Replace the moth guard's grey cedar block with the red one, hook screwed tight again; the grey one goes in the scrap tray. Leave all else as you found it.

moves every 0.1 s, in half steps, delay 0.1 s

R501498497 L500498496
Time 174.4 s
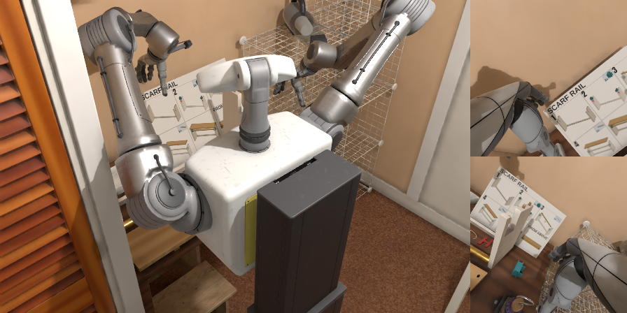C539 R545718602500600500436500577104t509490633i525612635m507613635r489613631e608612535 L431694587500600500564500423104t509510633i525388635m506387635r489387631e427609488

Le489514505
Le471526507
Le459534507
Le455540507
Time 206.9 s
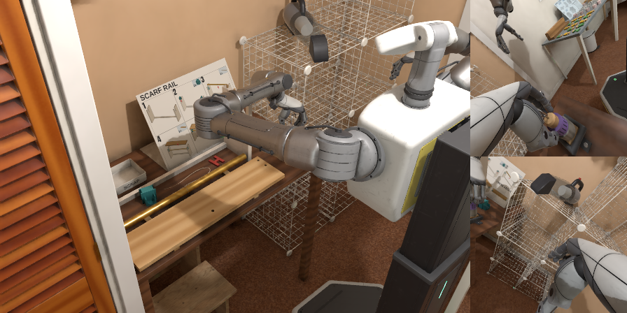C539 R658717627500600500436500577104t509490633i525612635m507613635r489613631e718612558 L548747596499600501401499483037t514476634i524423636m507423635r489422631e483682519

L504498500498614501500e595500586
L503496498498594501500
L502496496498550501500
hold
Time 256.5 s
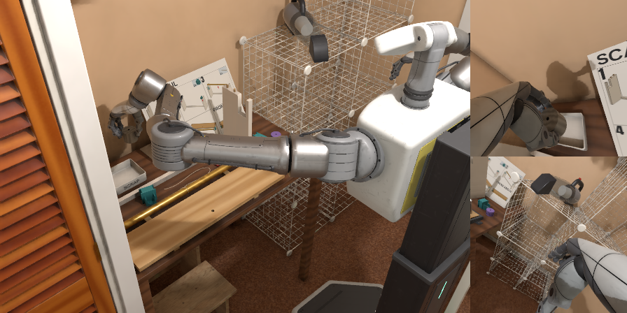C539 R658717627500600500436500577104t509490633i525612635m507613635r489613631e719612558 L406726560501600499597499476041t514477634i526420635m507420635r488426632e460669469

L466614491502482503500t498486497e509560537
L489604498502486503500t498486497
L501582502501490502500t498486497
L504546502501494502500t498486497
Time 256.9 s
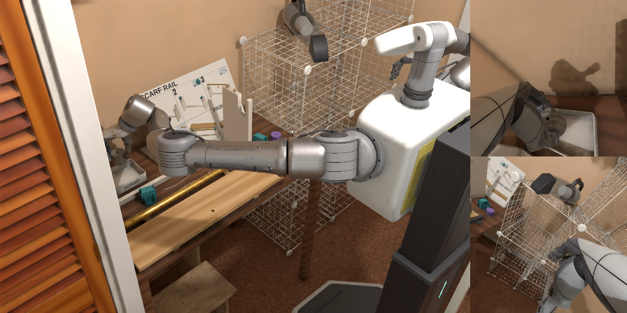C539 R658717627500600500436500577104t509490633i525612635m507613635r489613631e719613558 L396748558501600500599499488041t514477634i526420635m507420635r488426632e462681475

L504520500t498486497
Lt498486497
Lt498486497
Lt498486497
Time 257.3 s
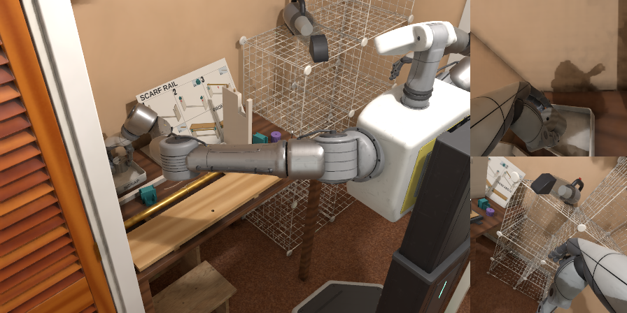C539 R658717627500600500436500577104t509490633i525612635m507613635r489613631e719612558 L396755558500600500600500490041t514477634i526420635m507420635r488426632e463685477

Lt498486497
Lt498486497
Lt498486497
Lt498486497
Lt498486497
Lt498486497
L502496499t498486497
Lt498486497
Lt498486497
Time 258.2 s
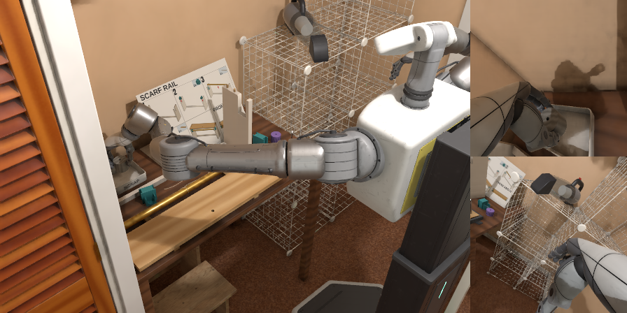C539 R658717627500600500436500577104t509490633i525612635m507613635r489613631e719613558 L396754558500600500600500490041t514477634i526420635m507420635r488426632e463685477

L502498499t498486497
Lt498486497
L502502499t498486497
L503520501t498486497
L504538502t498486497
L504550502t498486497
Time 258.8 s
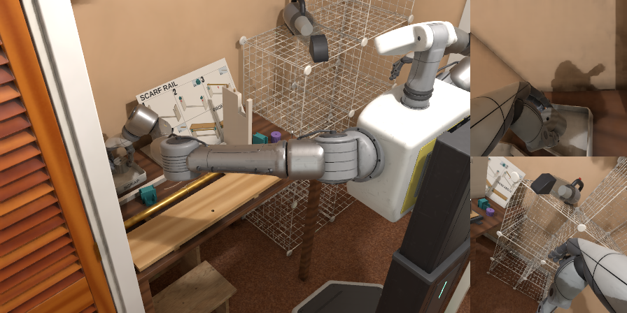C539 R658717627500600500436500577104t509490633i525612635m507613635r489613631e719612558 L397757559500600500600500490041t514477634i526420635m507420635r488426632e463686478

L500550500t498486497
L501540497t498486497i498509498
L501528497t498486497
L502514496t498486497
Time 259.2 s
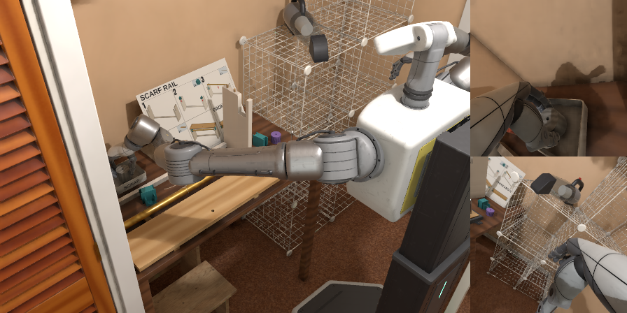C539 R658717627500600500436500577104t509490633i525612635m507613635r489613631e719613558 L397767559500600500600500490041t514477634i525420635m507420635r488426632e465692480

Lt498485497
Lt498485496i498510498
Lt498485496
Lt497485496
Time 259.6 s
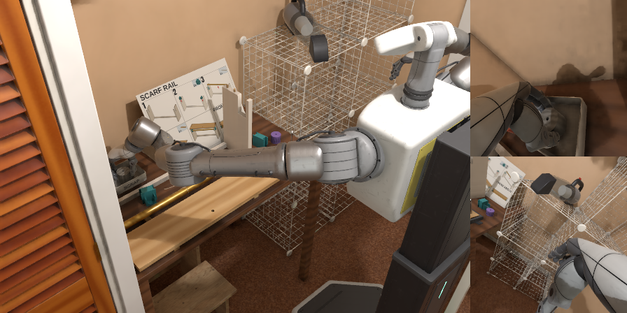C539 R658717627500600500436500577104t509490633i525612635m507613635r489613631e719613558 L397768559500600500600500490041t514477634i525420635m507420635r488426632e465693481

Lt498483496i499512498m501505498
Lt498487498i499509499m501504499
Lt499496500i500502500m500501500
Lt500501500i499499500m499500500
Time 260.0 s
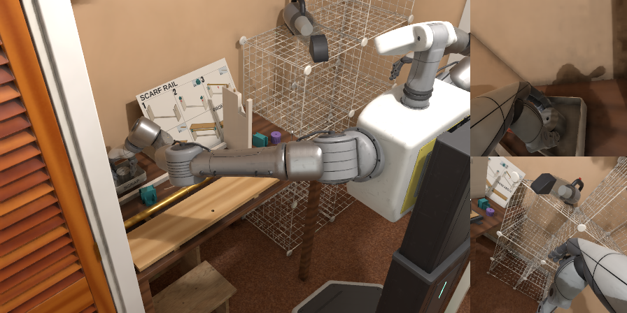C539 R658717627500600500436500577104t509490633i525612635m507613635r489613631e719613558 L397768559500600500600500490041t514477634i525420636m507420635r488426632e465693481

Lm500499500r500499500
Li500499500m500499500r500498500
Lt500501500i500499500m500498500r500498500
Lt500503500i500497500m500496500r500496500
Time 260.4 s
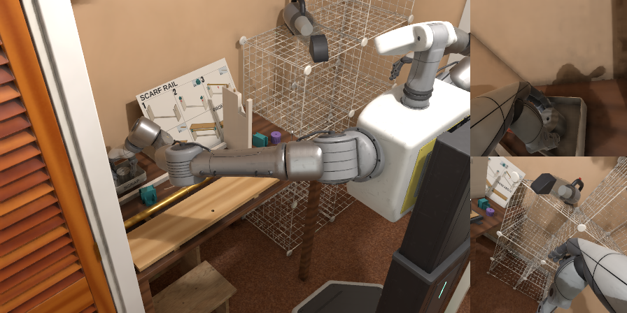C539 R658717627500600500436500577104t509490633i525612635m507613635r489613631e719613558 L397768559500600500600500490045t514479634i525418636m507419635r488424632e465693481

Lt499508500i500493500m500494500r500491500
Lt499506500i500495500r500489500
Li500498500
hold
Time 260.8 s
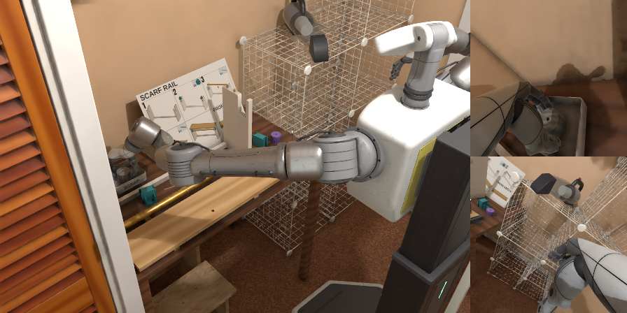C539 R658717627500600500436500577104t509490633i525612635m507613635r489613631e719613558 L397768559500600500600500490057t513486634i525412636m507413635r488414632e465693481

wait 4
L500496500
L500490500e502490506
L501466497
L497442492498500501500
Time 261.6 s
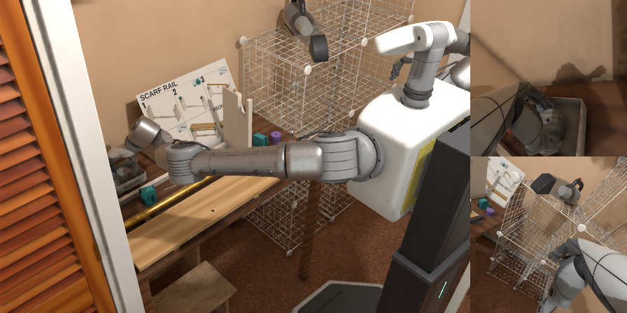C539 R658717627500600500436500577104t509490633i525612635m507613635r489613631e719612558 L397767559500600500600500490057t513486634i525412636m507413635r488412632e465692481

L484434472493500500500
L467440452486500500500
L449466428484500501500
L441492414484500501500e495488484
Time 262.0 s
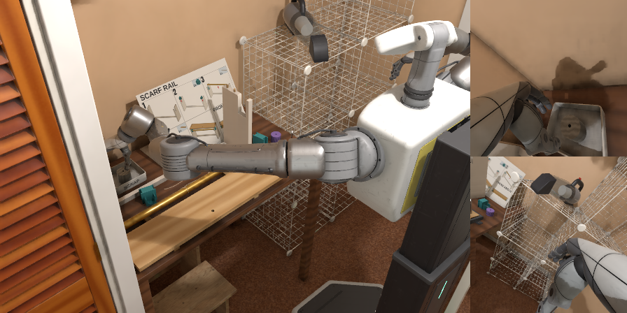C539 R658717627500600500436500577104t509490633i525612635m507613635r489613631e719612558 L392754552499600493600500490057t513486634i525412636m507413635r488412632e463685477

L435506406485500502500e495496482
L441508414485500502500e499502491
L459518439488500503500
L479524466491500501500
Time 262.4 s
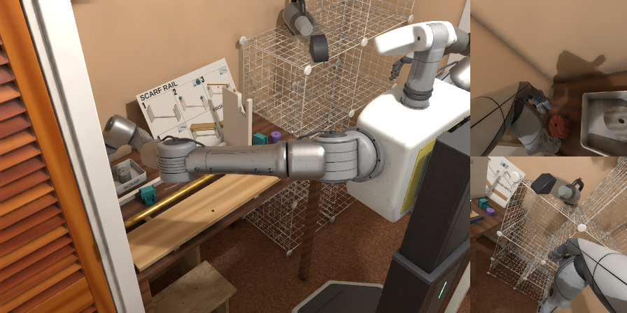C539 R658717627500600500436500577104t509490633i525612635m507613635r489613631e719612558 L379756534498598482600500490057t513486634i525412636m507412635r488412632e462683473

L493518485
hold
hold
hold
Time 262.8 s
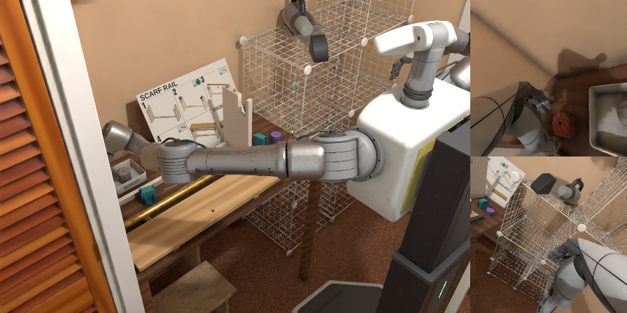C539 R658717627500600500436500577104t509490633i525612635m507613635r489613631e719612558 L377759531498598480600500490057t513486634i525412636m507412635r488412632e462686474

hold
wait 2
L502502499
L501520502t499503500i500497500m500497500r500497500
L502540503t499505500i500495500m500495500r500495500
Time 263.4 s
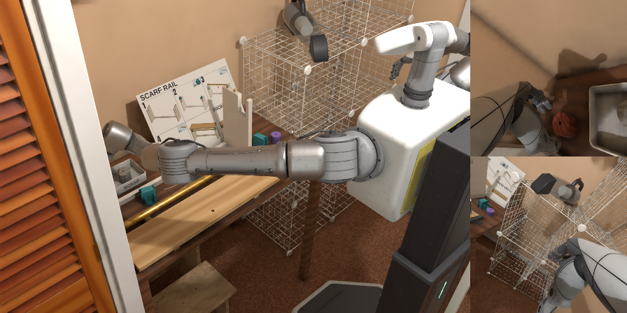C539 R658717627500600500436500577104t509490633i525612635m507613635r489613631e719612558 L377759531498598480600500490057t513486634i525412636m507412635r488412632e462686474

L502550503498498501500
L502544499
L502526496
L501506497
